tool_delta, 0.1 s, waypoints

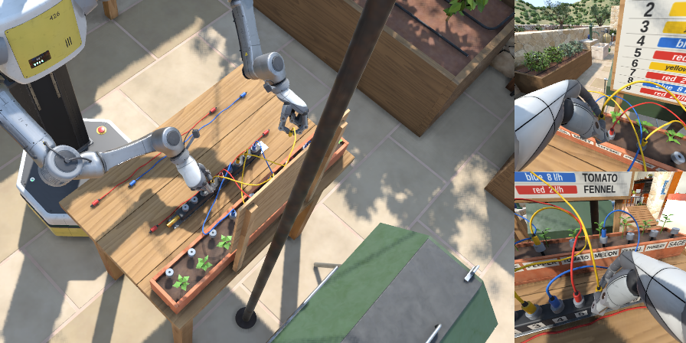R 29 1647 820, 54 83 17, 28 2 -96, 0, tips 18 40 123, 19 63 124, 7 49 67, -11 47 60. L 276 1474 930, -8 82 -57, -99 0 15, 0, tips 18 -41 122, 18 -64 124, 7 -49 67, -11 -47 60. Base. Camera 1708, 10 88 47, 99 -11 0

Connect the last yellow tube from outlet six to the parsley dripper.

R498500503501501501502t500499500i500501500m500499501r500500500 L500499500500500500500t503486494i502511495m500500500r500500499 B500499500
